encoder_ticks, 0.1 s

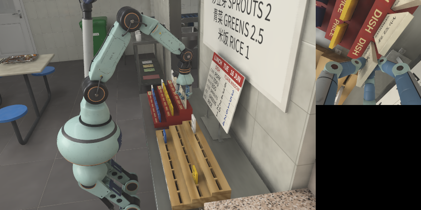R joints -13 20 106 -2 46 14, 446 102 160, 0 0 -100, 100 1 0, 2, tips 0 -12 146, 6 6 143, -4 5 146. Torso joints 265. Base. Camera 170 -1198 815, 8 88 -46, 99 -12 -6
1905,2271,3253,2021,2572,2204,2,0,-12,146,6,6,143,-4,5,146,265,0,0,2048

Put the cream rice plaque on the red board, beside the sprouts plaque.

1905,2271,3253,2021,2572,2204,28,0,15,129,-19,-11,120,26,-15,117,265,0,0,2048
